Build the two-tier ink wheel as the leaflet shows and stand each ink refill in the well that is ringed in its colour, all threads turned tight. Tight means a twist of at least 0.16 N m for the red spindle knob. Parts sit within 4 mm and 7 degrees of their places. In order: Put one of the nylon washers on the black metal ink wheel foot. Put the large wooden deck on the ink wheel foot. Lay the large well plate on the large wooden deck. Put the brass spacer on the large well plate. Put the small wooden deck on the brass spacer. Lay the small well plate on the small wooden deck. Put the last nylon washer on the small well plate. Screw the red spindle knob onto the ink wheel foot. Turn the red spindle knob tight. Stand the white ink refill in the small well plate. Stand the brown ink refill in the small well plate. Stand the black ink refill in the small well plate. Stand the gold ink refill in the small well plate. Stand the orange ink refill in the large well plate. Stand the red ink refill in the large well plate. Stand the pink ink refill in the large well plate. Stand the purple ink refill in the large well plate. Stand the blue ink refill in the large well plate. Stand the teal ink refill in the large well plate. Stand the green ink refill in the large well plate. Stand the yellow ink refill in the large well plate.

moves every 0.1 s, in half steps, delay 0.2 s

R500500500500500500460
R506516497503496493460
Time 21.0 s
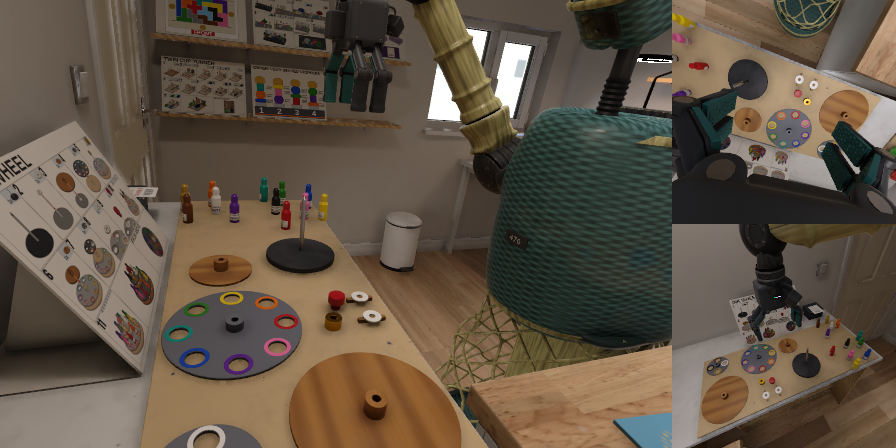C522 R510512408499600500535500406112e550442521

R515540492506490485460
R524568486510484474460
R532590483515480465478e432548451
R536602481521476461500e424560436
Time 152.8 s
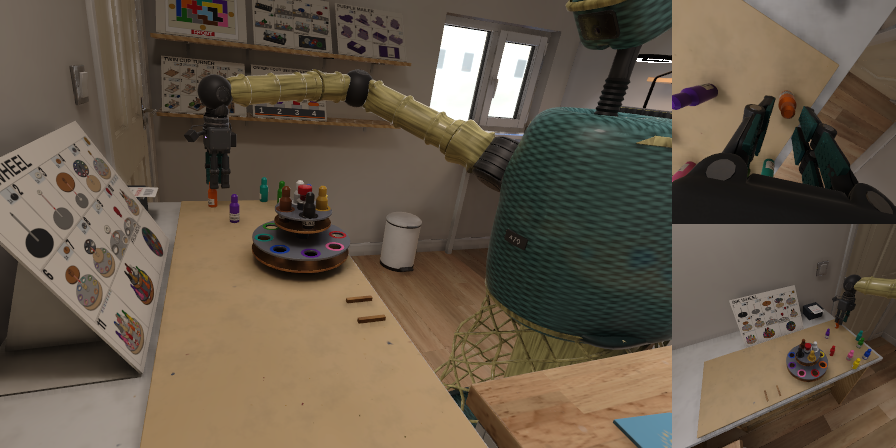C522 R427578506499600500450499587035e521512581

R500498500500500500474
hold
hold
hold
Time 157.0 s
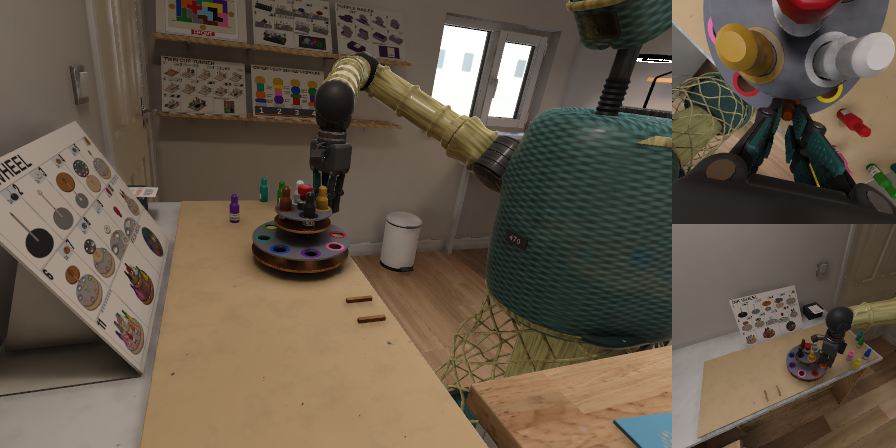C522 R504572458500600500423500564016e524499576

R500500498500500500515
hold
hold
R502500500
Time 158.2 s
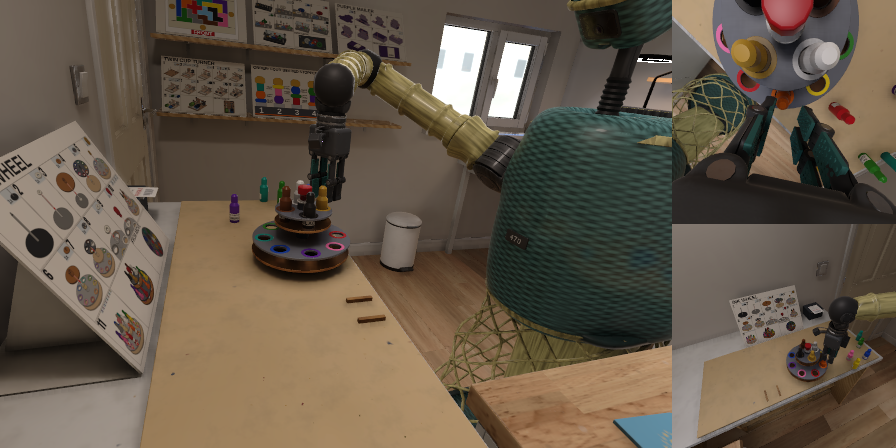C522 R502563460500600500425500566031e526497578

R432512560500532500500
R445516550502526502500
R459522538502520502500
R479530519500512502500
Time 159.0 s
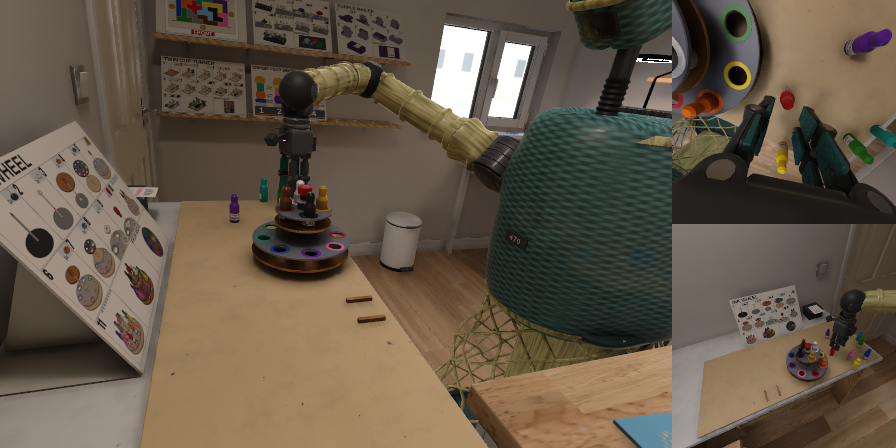C522 R482570478500600499449500586035e530504589

hold
R502516500502500500500
R502532500e492516499
R502536498
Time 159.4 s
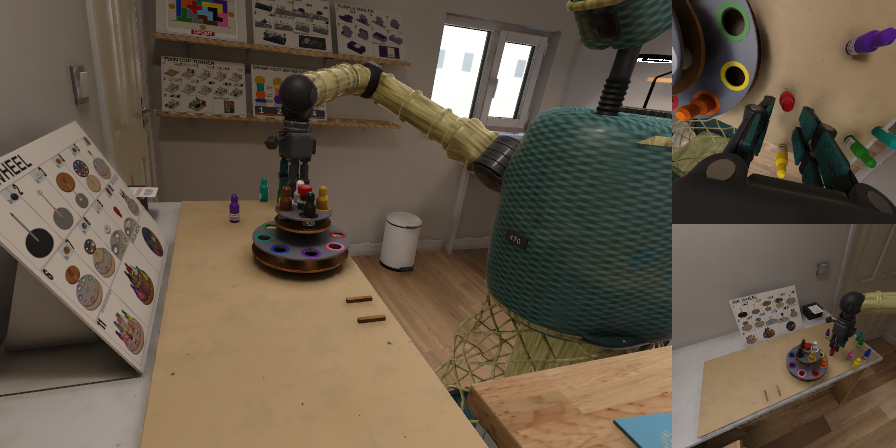C522 R482571478499600499449500586035e530505589

R502530500
R502518500
hold
hold
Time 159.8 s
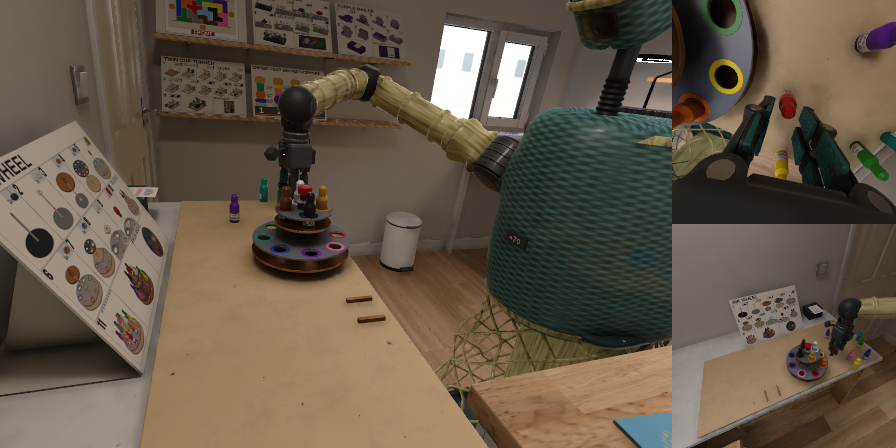C522 R482578478500600500449500586035e528507588

R500498500500500500474
hold
R500500498
hold
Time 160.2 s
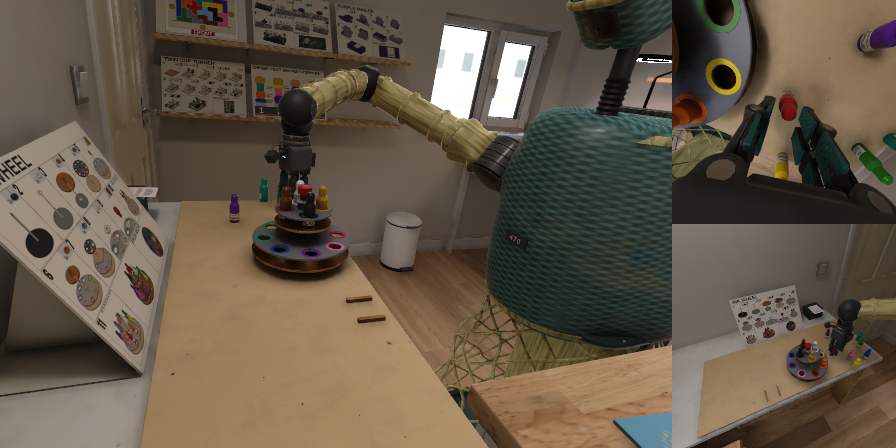C522 R482579478500600500449500586029e528508588

hold
hold
R502476500
R502450498
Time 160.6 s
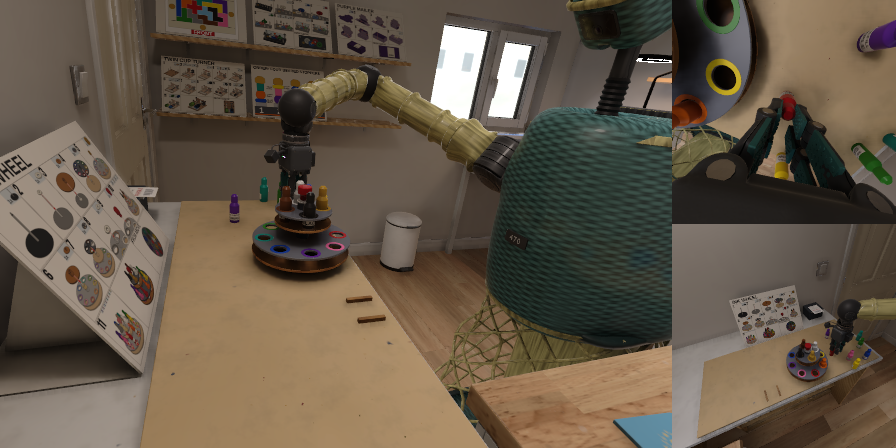C522 R482579478500600500449500586016e528507588

R507424493
R514408484e507470491
R526406472
R537416462
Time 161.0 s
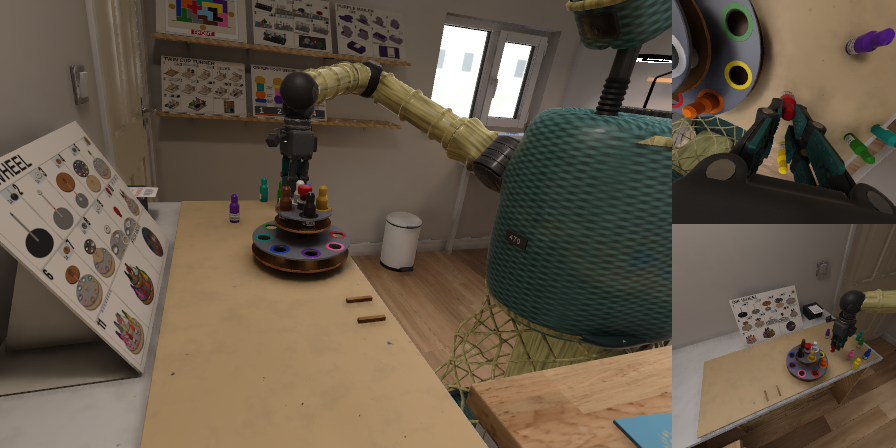C522 R483567477499600500449500586016e530504588

R549426450
R560440439
R565458432e492458457
R567470430e489462453
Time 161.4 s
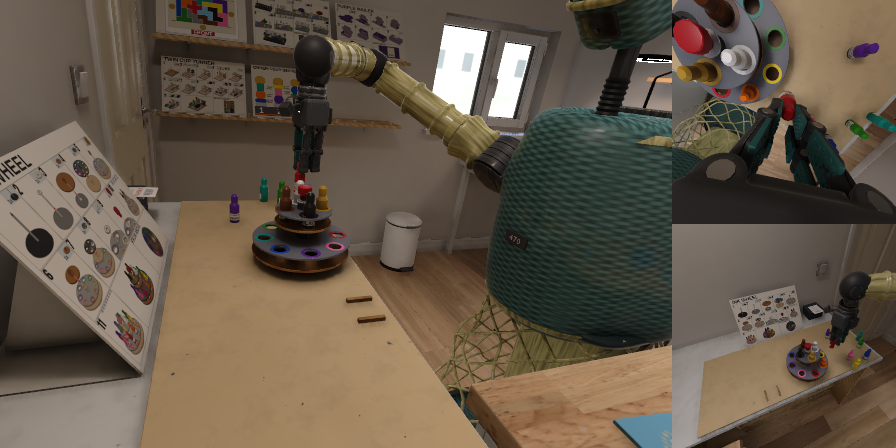C522 R492550468499600500449499586016e531495584

R569478429e491460451
R571484429e493460449
R560508441e487476455
R542538456
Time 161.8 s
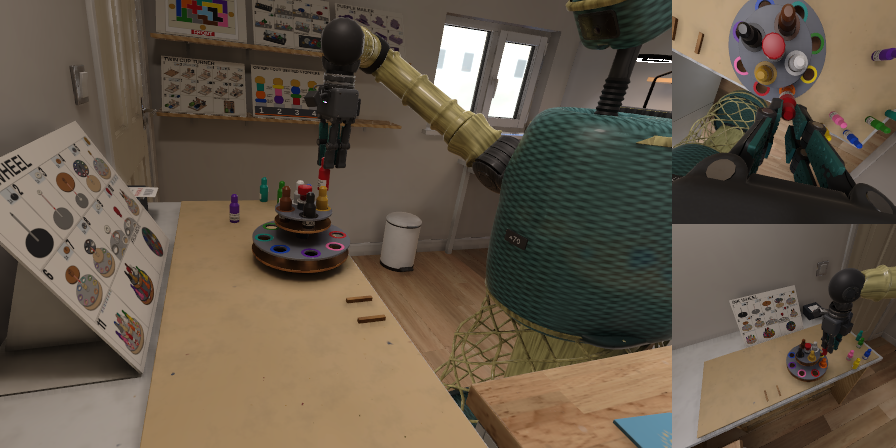C522 R507543454499600501449499586016e529485573

R523570475
R509586491
R504574497
R502550500e486522500
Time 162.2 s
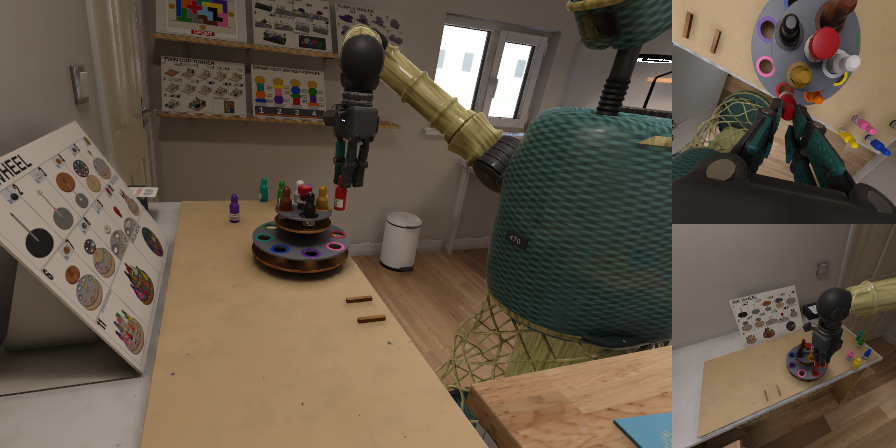C522 R515553446500600501449499586016e526482565

R502526500
hold
hold
hold
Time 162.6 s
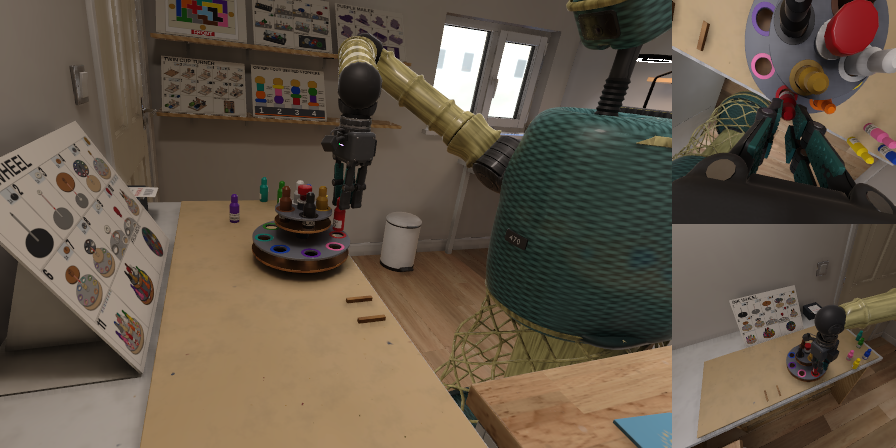C522 R515563446500600500449500586016e523486564

R500510500
R500522500
R500528498
R500530498
R500530500
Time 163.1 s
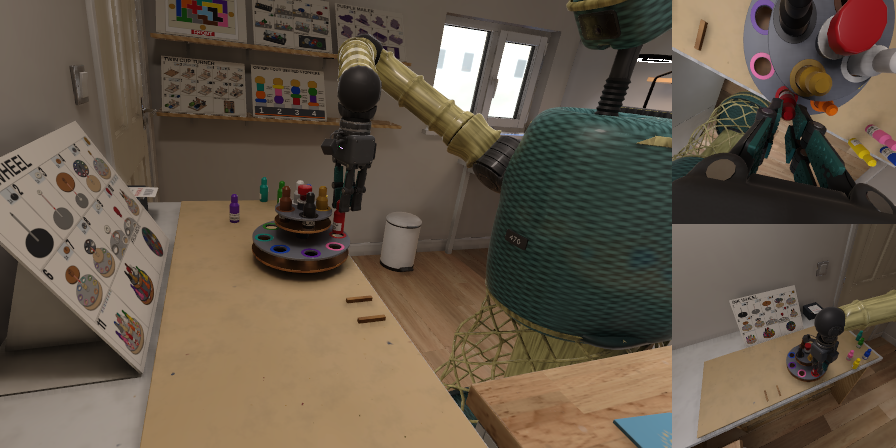C522 R515565446500600500449500586016e523487564

R502526500
R500514500
hold
hold
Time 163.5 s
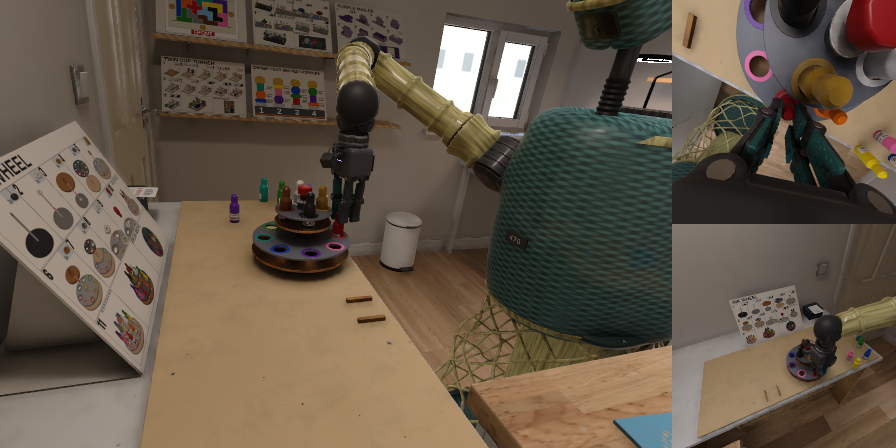C522 R515571446500600500449500586016e521489563

R502500500
hold
hold
R500498498500500500515
hold
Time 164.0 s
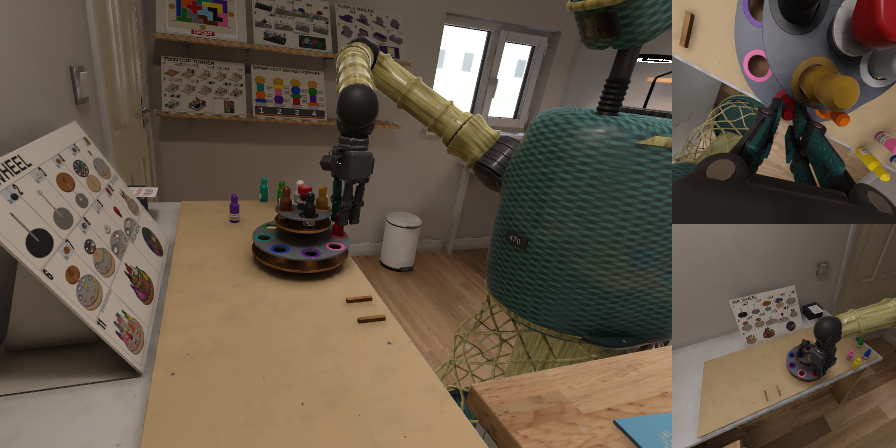C522 R515572446500600500449500586016e521489563

hold
hold
R500488500500502500500
R500464502e509492509
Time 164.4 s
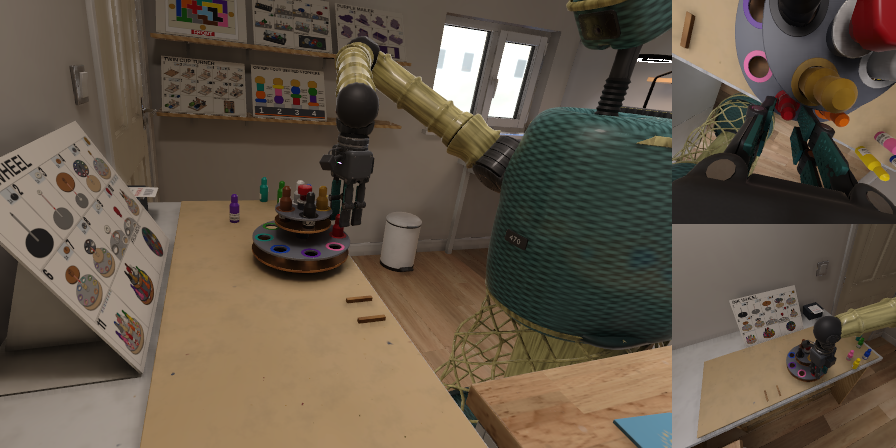C522 R515572445500600500449500586031e521489563

R497444508500508500500e516488516
R491438520500520500500e524484525
R483450535500536500504e529488536
R477470550500550500500e531498546
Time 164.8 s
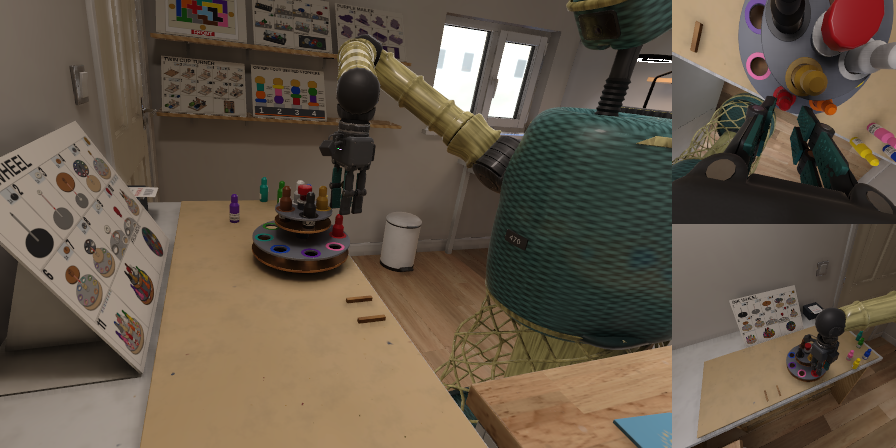C522 R514564447500600500453500588031e523487565

R470488559500560500500e529506550
R467496563500564500500e530510552
R469498563502566500500e529512550
R471498563502566500500
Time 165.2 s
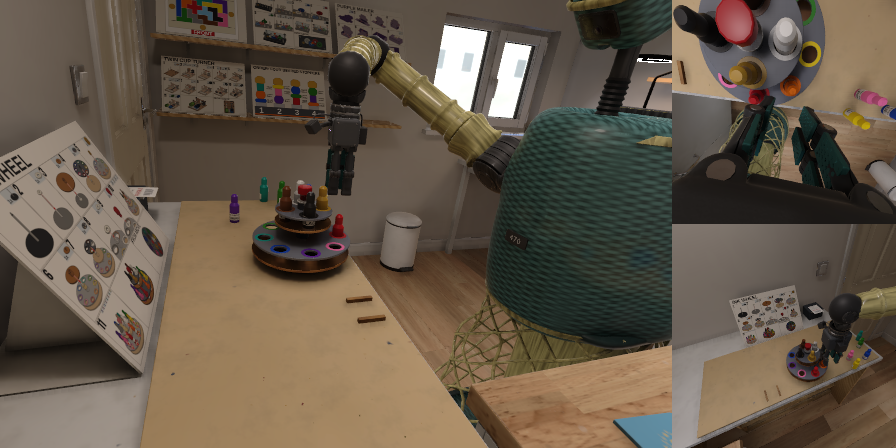C522 R508558458500600499491501600035e529487575

R469498563502564500500
R469498563500564502500
R469500563500564502500
R469498563502566500500e528518542
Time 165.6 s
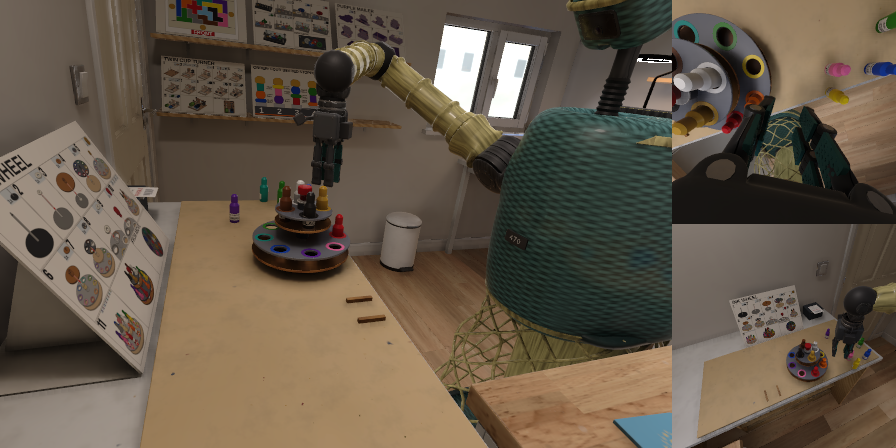C522 R501558472500600499538501592035e536489586

R468500561502564500500e524522539
R470506559502560500500e523522535
R475522550502550502500e516524530
R483546537502538502500
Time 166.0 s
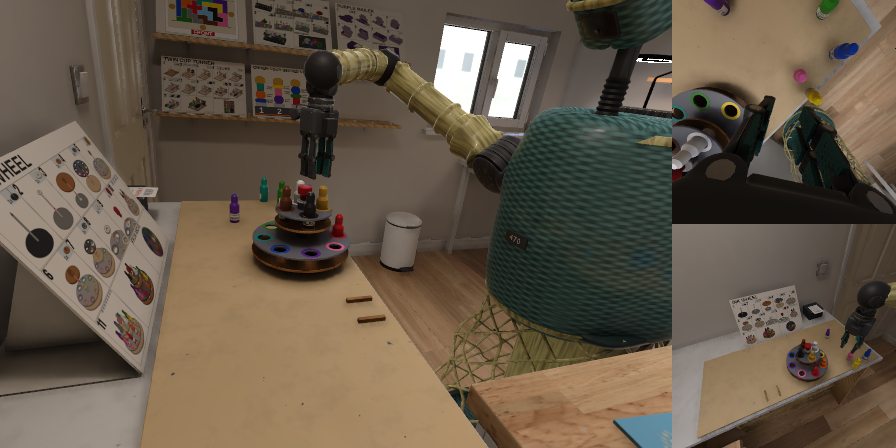C522 R494558485500600499577501564035e542494595

R489560520502522500500
R495556509500510500500
R500536502
R504514499
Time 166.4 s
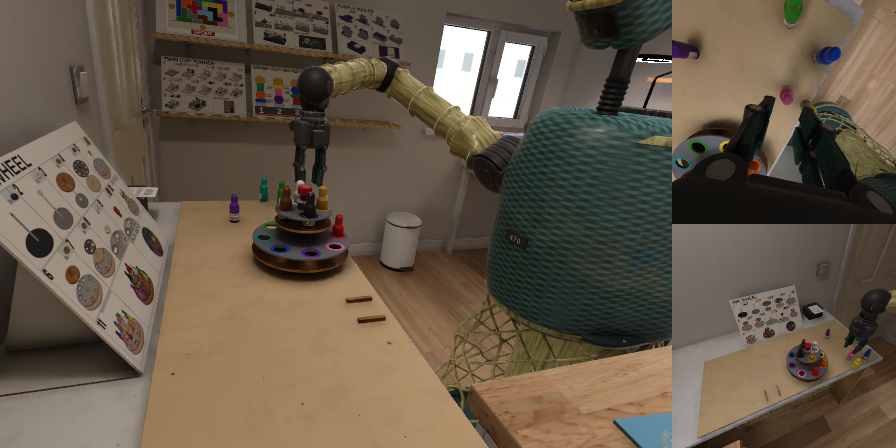C522 R490568493500600500590500543035e544499600

hold
R500498498
hold
R500508500
R500522500
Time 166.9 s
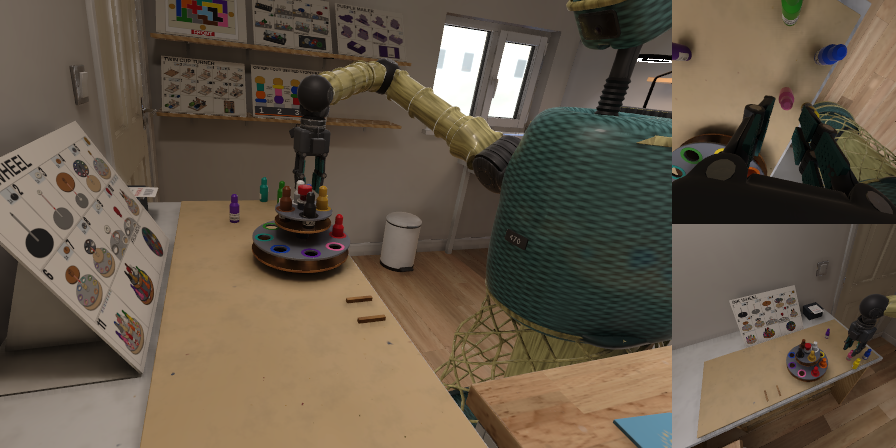C522 R491571493499600499590501543035e544501601

R500532498
R500532498
R500524500
R502510500
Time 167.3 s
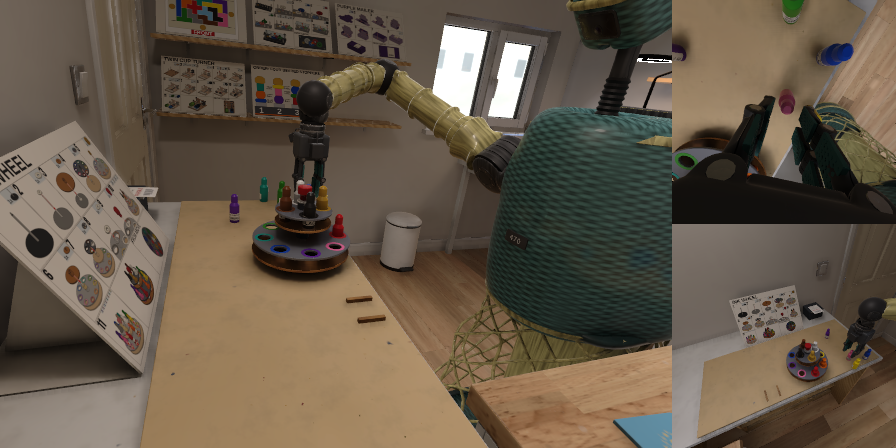C522 R490575493499600499590501543035e543501600

hold
hold
R500500498500500500474
hold
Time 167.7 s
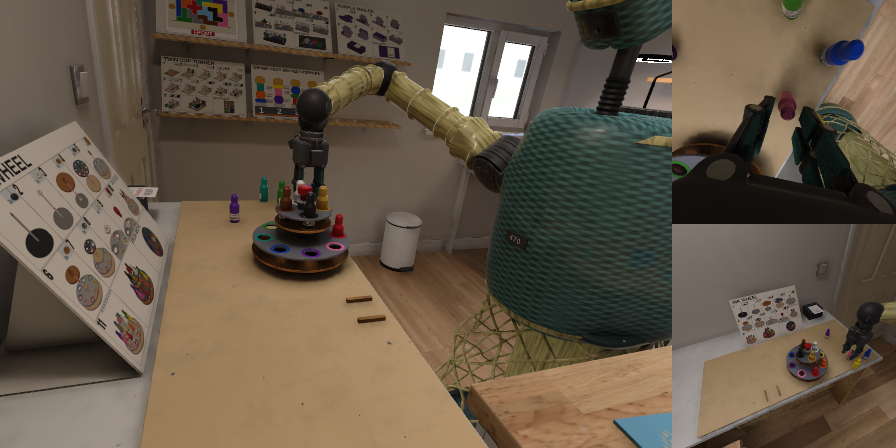C522 R491578493499600499590501543035e543502600

hold
hold
hold
hold
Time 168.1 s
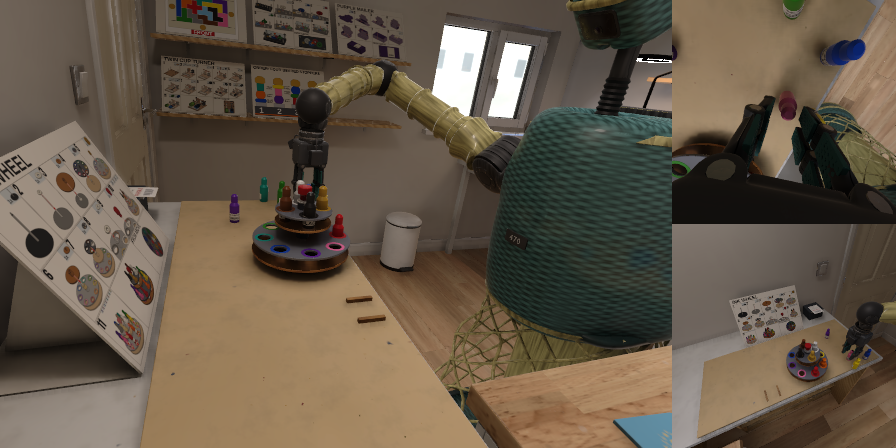C522 R490578493499600499590501543034e543502600

hold
hold
R502500500500500500493
hold
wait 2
